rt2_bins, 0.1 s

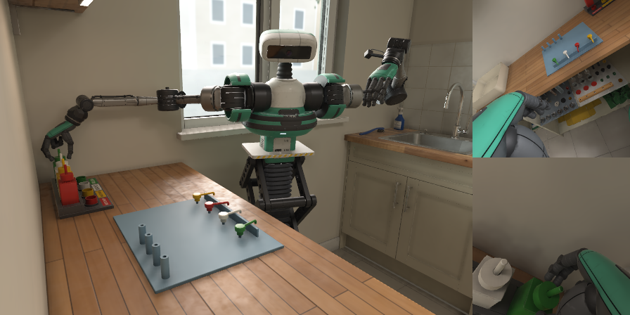R 12 -882 129, 0 0 -100, 17 -99 0, 42, tips 14 18 124, 24 75 125, 6 76 125, -10 41 59, -22 41 53. L 298 236 338, 0 0 -100, -46 89 0, 96, tips 15 12 123, 21 -106 124, 4 -106 125, -13 -107 122, -28 -104 102. Base. Camera 1295 -510 438, -94 23 -26, 24 97 0

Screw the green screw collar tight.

0 128 128 128 129 129 160 141 128 128 128 128 129 128 128 128 128 128 128 128 127 129 127 128 128 128 128 128 128 0 128 128 128 128 128 128 128 128 128 128 128 128 128 128 128 128 128 128
